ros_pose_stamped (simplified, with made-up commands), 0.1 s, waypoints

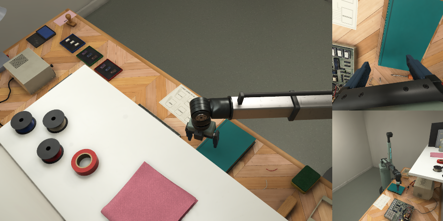R 890 42 112, -1 -2 -100, -93 38 0, 94. Camera 891 733 1297, 10 -58 -81, -99 1 -13
pose: {position: {x: 0.8900, y: 0.0422, z: 0.1117}, orientation: {x: 0.557, y: -0.831, z: 0.007, w: 0.009}}
gripper: {position: 0.0940}

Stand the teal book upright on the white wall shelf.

pose: {position: {x: 0.8802, y: 0.0744, z: 0.0837}, orientation: {x: 0.482, y: -0.876, z: 0.002, w: 0.006}}
